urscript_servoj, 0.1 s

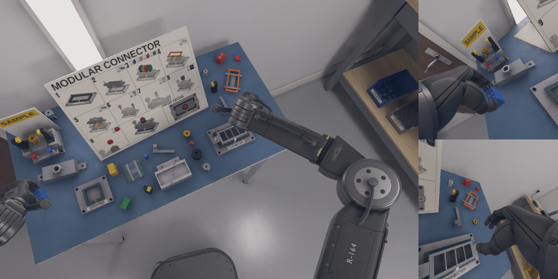R joints 103 42 -115 87 62 -69 89, 633 -278 977, 1 0 -100, 81 -58 0, 41, tips 13 12 104, 20 66 105, 5 66 105, -8 34 56, -18 33 51. L joints 104 74 -119 115 50 -60 75, 510 363 942, 0 0 -100, -94 -35 0, 29, tips 13 -18 104, 19 -60 105, 5 -60 105, -8 -35 47, -18 -35 43. Torso joints 725. Base. Camera 299 -64 1711, 33 -11 -94, -22 -97 4
servoj([1.7988, 0.7362, -2.0148, 1.5168, 1.0789, -1.2054, 1.5605]) # right
rq_move(124) # right
set_thumb([0.013, 0.012, 0.104]) # right
set_index([0.020, 0.066, 0.105]) # right
set_middle([0.005, 0.066, 0.105]) # right
set_ring([-0.008, 0.034, 0.056]) # right
set_little([-0.018, 0.033, 0.051]) # right
servoj([1.8197, 1.2951, -2.0741, 2.0053, 0.8674, -1.0492, 1.3141]) # left
rq_move(164) # left
set_thumb([0.013, -0.018, 0.104]) # left
set_index([0.019, -0.060, 0.105]) # left
set_middle([0.005, -0.060, 0.105]) # left
set_ring([-0.008, -0.035, 0.047]) # left
set_little([-0.018, -0.035, 0.043]) # left
set_torso([0.725])
set_base([0.000, 0.000, 0.0000])

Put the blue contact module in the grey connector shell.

servoj([1.7959, 0.7349, -2.0155, 1.5138, 1.0776, -1.2026, 1.5609]) # right
set_index([0.020, 0.067, 0.105]) # right
set_ring([-0.008, 0.035, 0.055]) # right
servoj([1.9119, 1.2742, -2.0551, 2.0882, 0.9552, -1.1101, 1.2471]) # left
rq_move(210) # left
set_thumb([0.015, -0.036, 0.100]) # left
set_index([0.019, -0.050, 0.103]) # left
set_middle([0.005, -0.051, 0.103]) # left
set_ring([-0.009, -0.036, 0.047]) # left
set_torso([0.726])
